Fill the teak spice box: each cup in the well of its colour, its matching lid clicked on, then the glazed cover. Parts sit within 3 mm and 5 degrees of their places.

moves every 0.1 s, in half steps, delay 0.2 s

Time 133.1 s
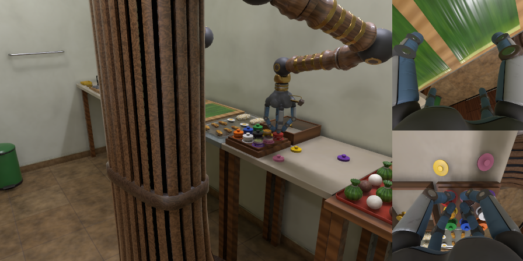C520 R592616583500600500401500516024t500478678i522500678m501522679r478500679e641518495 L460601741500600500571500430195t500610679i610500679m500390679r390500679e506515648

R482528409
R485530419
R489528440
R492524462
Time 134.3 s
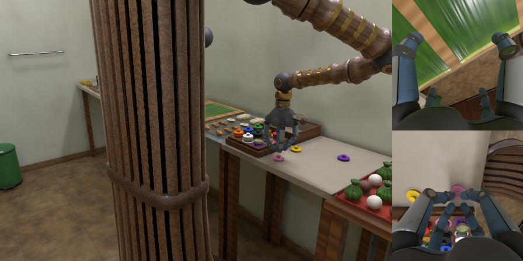C520 R587628559500600500401500516025t500478678i522500679m500523679r477500679e641522476 L460601741500600500571500430195t500610679i610500679m500390679r390500679e506515648

R498524498
R498516498t500502500i497500499m500498500r502500500
Rt500504500i495500499m500496500r504500500
R500502498i495500500r505500500
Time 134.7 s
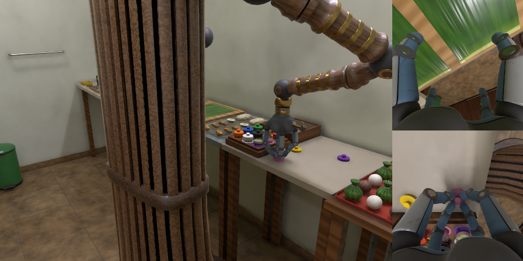C520 R588634559500600500401500516025t500478678i522500679m500523679r477500679e639525477 L460601741500600500571500430195t500610679i610500679m500390679r390500679e506515648

R500502498t500504500i496500500m500495500r505500500
R500502498t500504500i496500500m500495500r505500500
Rt500504500i495500500m500495500r505500500
Rt500499500i499500500m500495500r505500500
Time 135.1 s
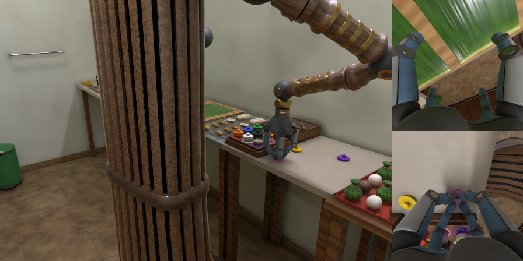C520 R587635559500600500401500516016t500482679i518500679m500518679r482500679e639526477 L460601741500600500571500430195t500610679i610500679m500390679r390500679e506515648

Rt500503498i495500497m500496497r504500497
Rt500508495i488500492m500488492r512500492
R500500496t500514492i480500488m500482488r518500488
R500482498t500514492i480500488m500481488r520500488
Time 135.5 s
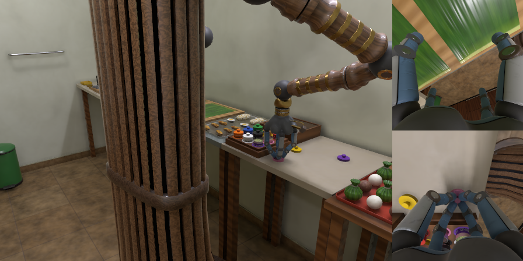C520 R587635559500600500401500516013t500483679i517500679m500516679r484500679e639526477 L460602741500600500571500430195t500610679i610500679m500390679r390500679e506515648

R500462504
R495442522
R490430540
R487432563
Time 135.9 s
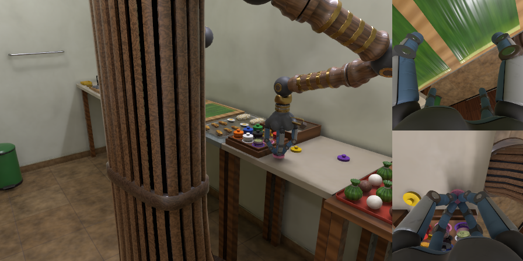C520 R588630560500600500401500516011t500485678i515500678m500515678r485500678e640524477 L460601741500600500571500430195t500610679i610500679m500390679r390500679e506515648

R483442579
R482456585
R482470583
R487486563e487496565
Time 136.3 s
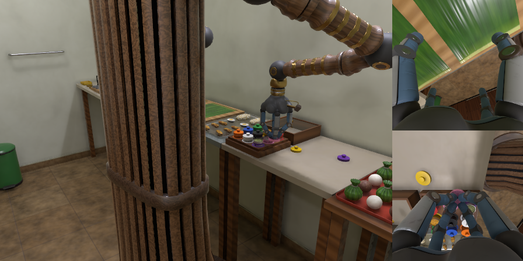C520 R584616575500600500401500516011t500485678i515500678m500515678r485500678e641521489 L460601741500600500571500430195t500610679i610500679m500390679r390500679e506515648

R492498540
R497502518
hold
hold
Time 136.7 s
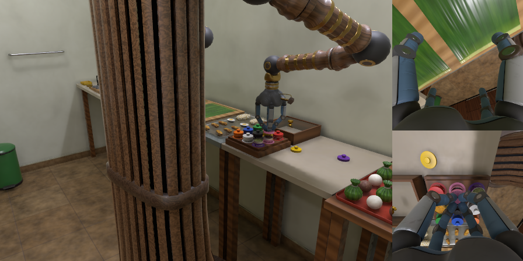C520 R582614588500600499401500516011t500485678i515500678m500515678r485500678e638520503 L460602741500600500571500430195t500610679i610500679m500390679r390500679e506515648

hold
R498516498
R498530498
R500530496
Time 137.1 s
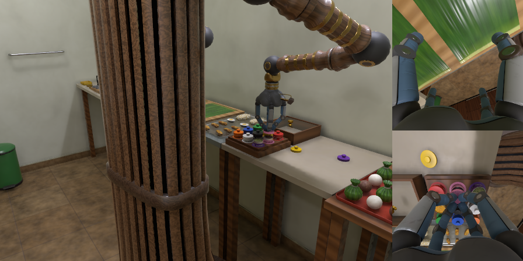C520 R582615589500600500401500516011t500485678i515500678m500515678r485500678e637521503 L460601741500600500571500430195t500610679i610500679m500390679r390500679e506515648

R502524496
R500522496i480498488m501482489
R500520498
R500518498
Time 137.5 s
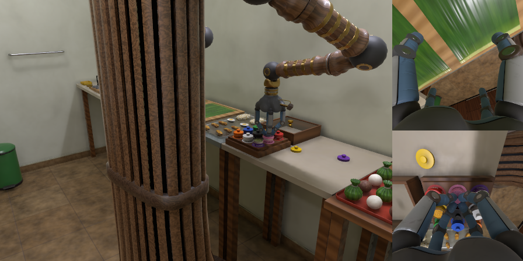C520 R582621589500600500401500516011t500485678i515500678m500515678r485500678e636523503 L460602741500600500571500430195t500610679i610500679m500390679r390500679e506515648

R500524498i481500489m500481489
R500524498
hold
hold
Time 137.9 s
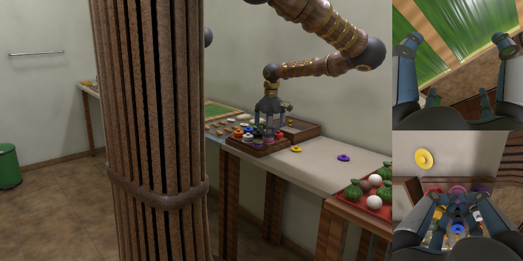C520 R582622588500600500401500516010t500485678i515500678m500515678r485500678e636524503 L460601740500600500571500430195t500610679i610500679m500390679r390500679e506515648

hold
R500514498t500510495i485500492m500486492r515500492
R500504496t500503498i495500497m500495497r505500497
R500500496t500499500i501500500m500501500r499500500
R500492498t500499500i501500500m500501500r499500500
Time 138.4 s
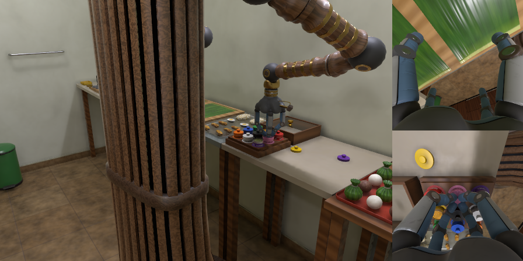C520 R582622589500600500401500516011t500485678i515500678m500515678r485500678e636524504 L460602741500600500571500430195t500610679i610500679m500390679r390500679e506515648

R502480496t500498500i502500500m500502500r498500500
R506468494t500498500i502500500m500502500r498500500
R529470485t500496499i503500499m500503499r497500499
R555482474t500497500i504500500m500504500r496500500e523472465
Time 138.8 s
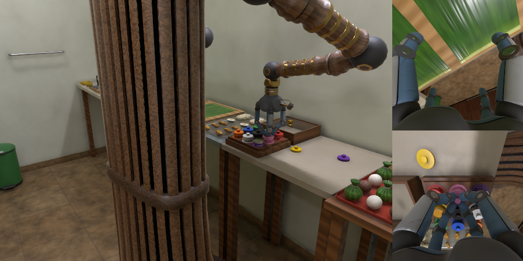C520 R583618588500600500401500516016t500482678i518500678m500517678r483500678e637522503 L460602741500600500571500430195t500610679i610500679m500390679r390500679e506515648

R581492465t500497500r496500500
R594496460t500498501m500503501r497500501
R598502458m500502501r498500501
R598506456i501500501
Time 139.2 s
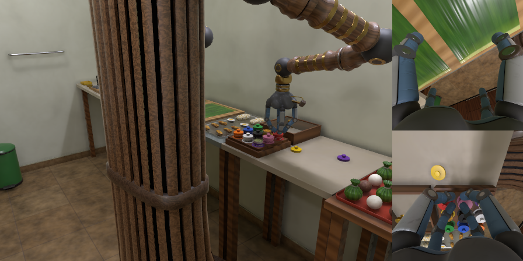C520 R596615583500600500401500516022t500479678i521500678m500521678r479500678e641518495 L460601741500600500571500430195t500610679i610500679m500390679r390500679e506515648

R598508458e516476445
R598508458
R598510458
R598512458
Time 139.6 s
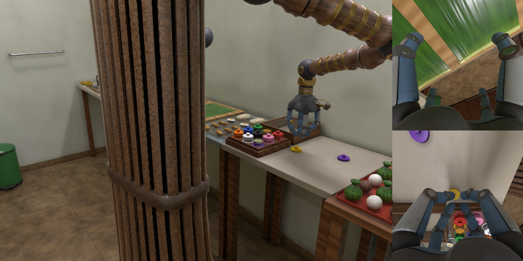C520 R618617574500600500401500516025t500478679i523500679m500522679r478500679e645513480 L460601741500600500571500430195t500610679i610500679m500390679r390500679e506515648

R596514458
R596516458e503490472
R592518460e501492478
R587520464e499498484
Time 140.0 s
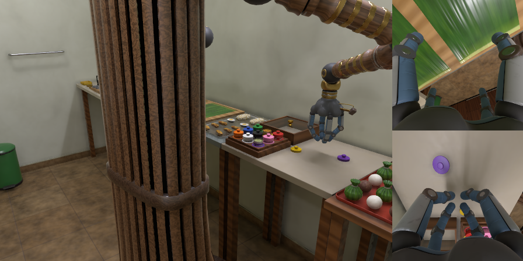C520 R640620565499600500401499516025t500478679i523500679m500522679r478500679e646510469 L460601741500600500571500430195t500610679i610500679m500390679r390500679e506515648

R565520471
R541518480
R518510491
R504502496
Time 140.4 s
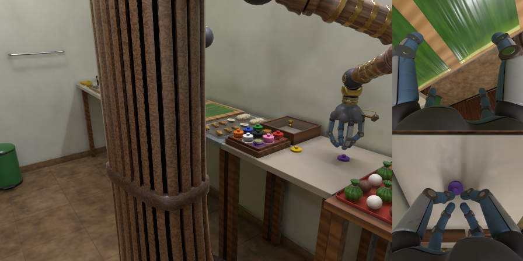C520 R656625558499600500401499516025t500478679i523500679m500522679r478500679e646509464 L460601740500600500571500430195t500610679i610500679m500390679r390500679e506515648

hold
hold
hold
hold
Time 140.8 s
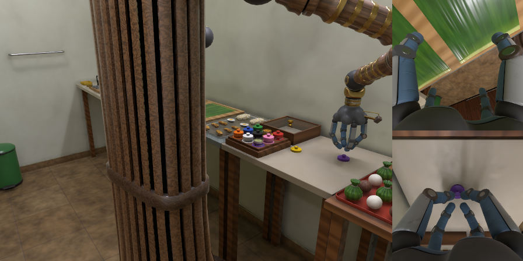C520 R658626557500600500401500516025t500478679i523500679m500522679r478500679e646510463 L460601741500600500571500430195t500610679i610500679m500390679r390500679e506515648

R498514500
R498530500
R498536498
R498532498
R500522498
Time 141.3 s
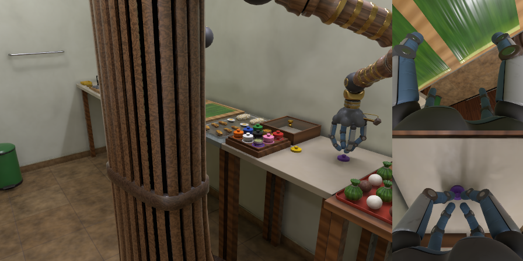C520 R658630557500600500401500516025t500478679i523500679m500522679r478500679e645513465 L460601741500600500571500430195t500610679i610500679m500390679r390500679e506515648

R498514498t500502500i497500500m500498500r503500500
R498508498t500504500i495500500m500495500r505500500
Rt500504500i494500500
R500500498t500504500i494500500m500495500r505500500
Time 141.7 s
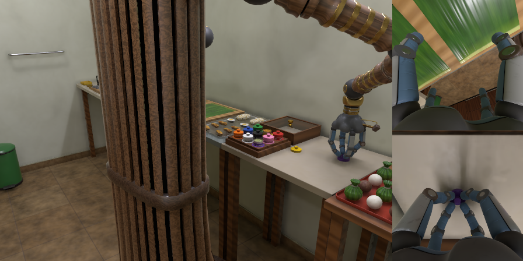C520 R658635557500600500401500516025t500478679i522500679m500522679r478500679e644515466 L460601741500600500571500430195t500610679i610500679m500390679r390500679e506515648

Rt500504501i494500500m500495500r501500500
R500502498t500504500i494500499m500495500
Rt500499500i499500499m500497500
Rt500505496i492500495m500492495r510500495
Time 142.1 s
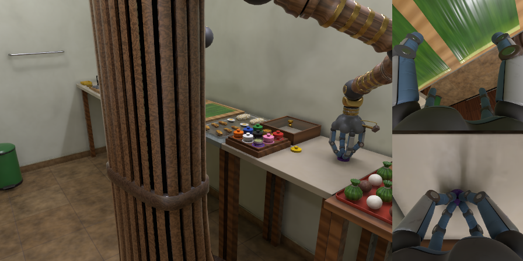C520 R658635558500600500401500516015t500483679i516500680m500517679r482500680e644515466 L460601741500600500571500430195t500610679i610500679m500390679r390500679e506515648

Rt500511493i485500490m500485490r518500490
R500500498t500515491i479500487m500480487r523500487
R496486498t500514492i480500488m500481488
R486472501r521500488e506484504
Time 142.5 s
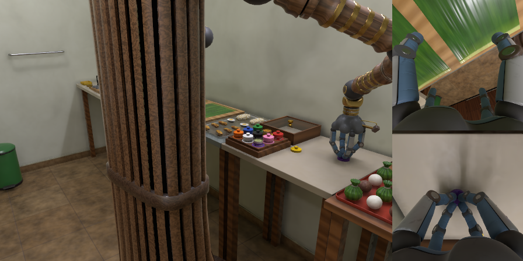C520 R658635558500600500401500516012t500483678i514500679m500515678r483500679e644516466 L460601741500600500571500430195t500610679i610500679m500390679r390500679e506515648

R462464508e508482506
R434464513e506486510
R415468518
R405468520
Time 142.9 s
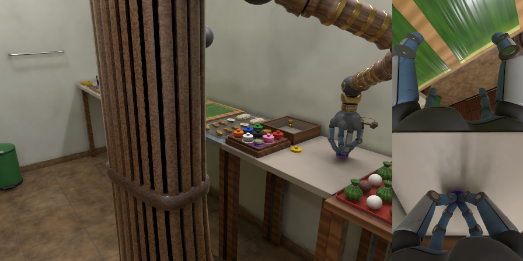C520 R652630559500600500401500516011t500484678i514500678m500514678r484500679e645512465 L460601740500600500571500430195t500610679i610500679m500390679r390500679e506515648

R399472522
R401474520
R401476520
R399478522
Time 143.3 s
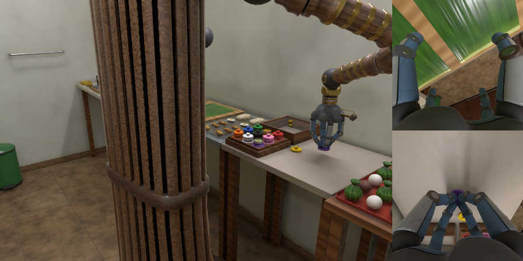C520 R634624563500600500401500516011t500484678i514500678m500514678r484500679e645512467 L460601741500600500571500430195t500610679i610500679m500390679r390500679e506515648

R399478522e496512546
R399480520e494512552
R401480520
R399482520
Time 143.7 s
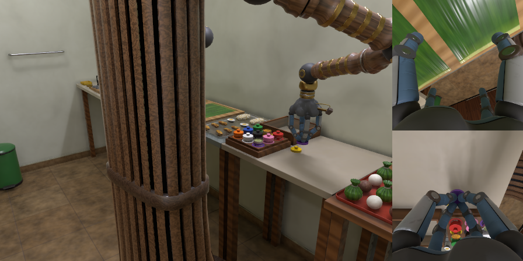C520 R609618569501600500401501516011t500484678i514500678m500514678r484500679e644515477 L460601741500600500571500430195t500610679i610500679m500390679r390500679e506515648

R399482520
R399484520
R403488520
R409492518
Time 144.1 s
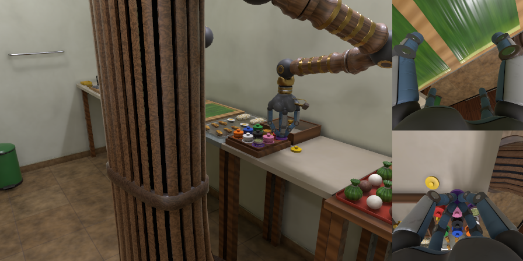C520 R590615573500600500401500516011t500484678i514500678m500514678r484500679e642519486 L460601741500600500571500430195t500610679i610500679m500390679r390500679e506515648

R430498513
R452504508
R478504503
hold
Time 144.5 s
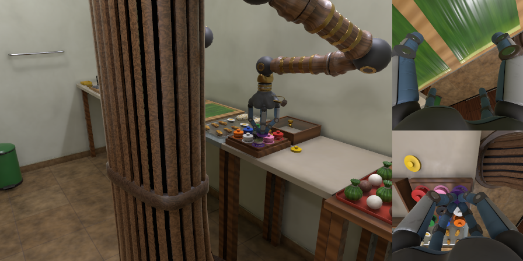C520 R571613578500600500401500516011t500484678i514500678m500514678r484500679e636525499 L460602741500600500571500430195t500610679i610500679m500390679r390500679e506515648

hold
hold
R500516498
R500530498
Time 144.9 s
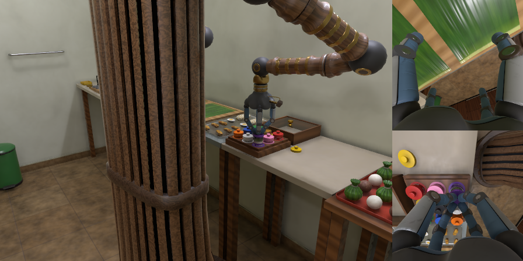C520 R568614578500600500401500516011t500484678i514500678m500514678r484500679e635527501 L460601741500600500571500430195t500610679i610500679m500390679r390500679e506515648

R500530498i481499489r521499487
R502522498
R502520498
R500520496
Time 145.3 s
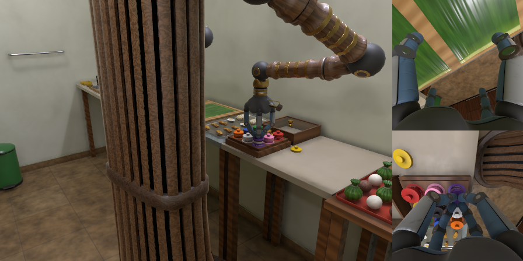C520 R568619579500600500401500516011t500484678i514500678m500514678r484500678e634529500 L460602741500600500571500430195t500610679i610500679m500390679r390500679e506515648

R498520496
R500524498i480500488m500481488r520500488
hold
hold
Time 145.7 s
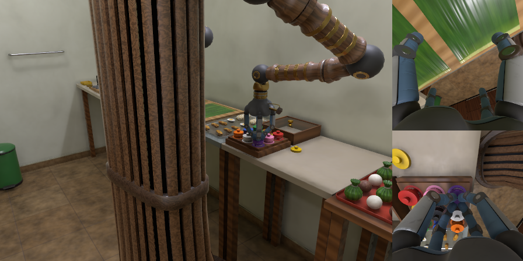C520 R568622579500600500401500516010t500484678i514500678m500514678r484500678e633530500 L460601740500600500571500430195t500610679i610500679m500390679r390500679e506515648

hold
hold
R498514496t500510495i484500492m500485492r516500492
R498504496t500503498i495500497m500495497r505500497
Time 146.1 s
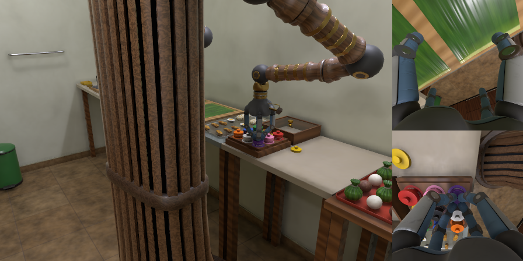C520 R568622579500600500401500516010t500484678i514500678m500514678r484500678e633530500 L460602741500600500571500430195t500610679i610500679m500390679r390500679e506515648

R500500496t500499500i501500500m500501500r499500500
R500494496t500499500i501500500m500501500r499500500e504492504
R500480496t500498500i502500500m500502500r498500500
R506468498t500501499i499500499m500499499r501500499
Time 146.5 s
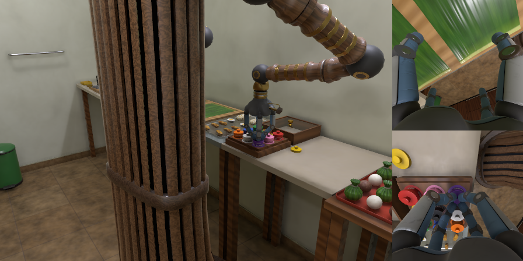C520 R568621579500600500401500516013t500483678i516500679m500516678r483500679e633530500 L460602741500600500571500430195t500610679i610500679m500390679r390500679e506515648

R530470501502504500500t500498499i502500499m500502499r498500499
R558480502504508502500t500498500i504500500m500504500
R584494504508510504500t500497501i505500501m500505501r497500501
R602506506508512504500t500498501i504500501
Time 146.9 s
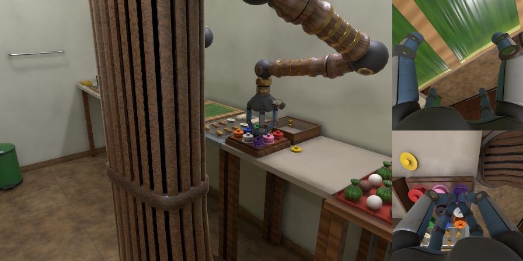C520 R573616579500600501402500518015t500482678i516500678m500516678r482500678e636526499 L460601741500600500571500430195t500610679i610500679m500390679r390500679e506515648

R608514507508512502500r498500501
R604520508506510502500
R598526508504506500500i501500500m500501500
R592528508
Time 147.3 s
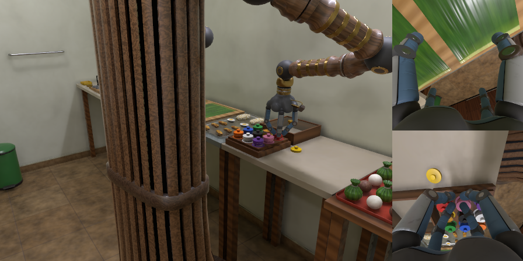C520 R595618581498600507404496526022t500479679i521500679m500520679r479500679e640523486 L460601741500600500571500430195t500610679i610500679m500390679r390500679e506515648

R570528505e504492496
R544524500
R520514499
hold
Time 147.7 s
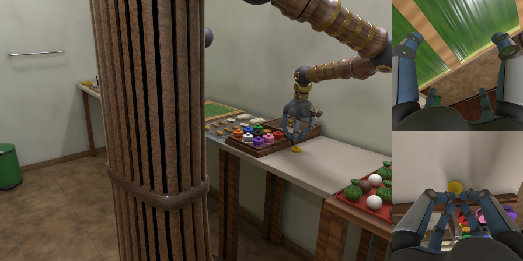C520 R613625583498600507404496528023t500479679i521500679m500521679r478500679e641522482 L460601741500600500571500430195t500610679i610500679m500390679r390500679e506515648

hold
hold
R498514496
R500530496
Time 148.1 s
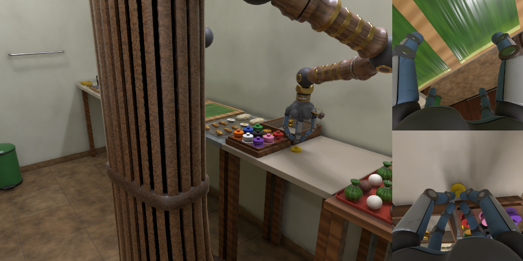C520 R614625583498600508404496528023t500479679i521500679m500521679r478500679e641522482 L460601741500600500571500430195t500610679i610500679m500390679r390500679e506515648

R500536498
R498534498
R498524498
R500514498t500502500i498500500m500498500r503500500
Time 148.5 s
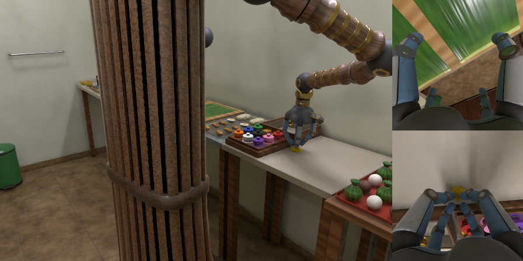C520 R614633583498600508404496528023t500479679i521500679m500521679r478500679e639526483 L460601741500600500571500430195t500610679i610500679m500390679r390500679e506515648

R500508496t500505500i495500500m500496500r505500500
R500504496r505500500
R500502498t500505500i495500500m500495500r506500500
Rt500505500i495500500m500495500r506500500
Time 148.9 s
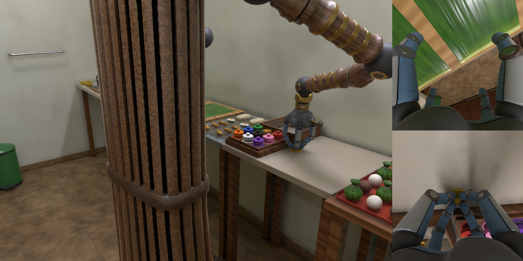C520 R614635583498600508404496528018t500482679i519500679m500519679r481500679e638527483 L460601741500600500571500430195t500610679i610500679m500390679r390500679e506515648

Rt500499500i495500500m500495500r501500499
Rt500503498i495500497m500495497r506500496
Rt500509494i488500492m500488492r514500491
Rt500515492i482500488m500482488r522500487
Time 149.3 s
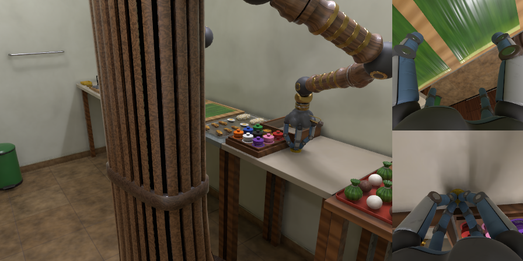C520 R614635583498600508404496528013t500483679i515500679m500516680r483500680e638527483 L460601741500600500571500430195t500610679i610500679m500390679r390500679e506515648

R500498498t500514492i481500488m500481488r522500487
R498480498i482500489
R496458500t500511494i485500491m500484491r518500490
R486432511500498500500t500509495i488500493m500488493r514500492
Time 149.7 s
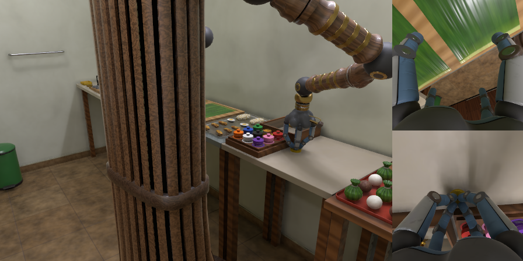C520 R614635583498600508404496528010t500485678i515500678m500515678r485500679e638527483 L460602741500600500571500430195t500610679i610500679m500390679r390500679e506515648

R473416523500496500500e515464529
R456418540500494500500i487500492m500486492r516499491e510466554
R442430555498492502500t500511494i484500491m500484491r518499490e501476572
R431448565498492502500t500512493i483500489m500482489r520499488e490486587
